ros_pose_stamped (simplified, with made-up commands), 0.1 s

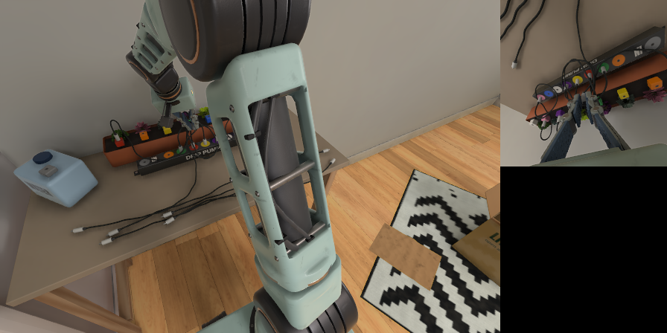R 619 8 929, 40 -25 -88, 28 95 -14, 11. Base. Camera -7 100 1347, 63 -30 -71, -43 -90 0
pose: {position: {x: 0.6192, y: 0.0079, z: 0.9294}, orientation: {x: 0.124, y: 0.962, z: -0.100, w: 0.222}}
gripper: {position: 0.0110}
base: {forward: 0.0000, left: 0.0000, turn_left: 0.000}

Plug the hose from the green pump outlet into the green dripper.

pose: {position: {x: 0.6494, y: 0.0142, z: 0.9285}, orientation: {x: 0.180, y: 0.947, z: -0.072, w: 0.257}}
gripper: {position: 0.0000}
